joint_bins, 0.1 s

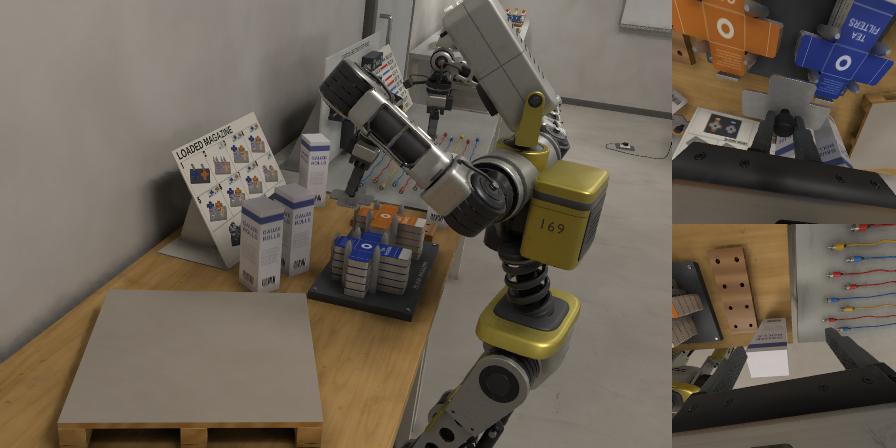R joints 111 74 -94 93 -83 106 -4, 410 -429 243, 0 0 -100, 40 -92 0, 110. L joints 126 13 -111 107 -75 73 103, 403 17 212, 26 7 -96, -27 96 0, 25. Torso joints 431. Base. Camera -298 1323 771, 45 -80 -40, -85 -52 9

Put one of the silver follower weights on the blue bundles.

128 128 128 128 128 128 128 254 134 137 128 146 128 126 135 24 128 128 128 128
